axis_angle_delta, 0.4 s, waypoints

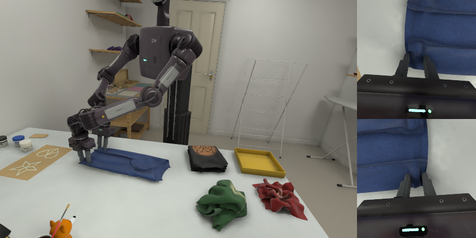R 405 -73 18, 18 10 -98, 49 -87 0, 24. L 518 -10 17, -7 -4 -100, -49 87 0, 30. Base. Camera 779 844 548, -69 -64 -34, -70 71 7

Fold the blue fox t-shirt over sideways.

right position: -0.3 0.4 -0.2; rotation: 0.60 0.80 0.00 0.6; gripper: 1.4
left position: -0.3 0.5 -0.2; rotation: -0.22 -0.97 -0.06 0.1; gripper: 2.0
base: 0.0 0.0 0.0
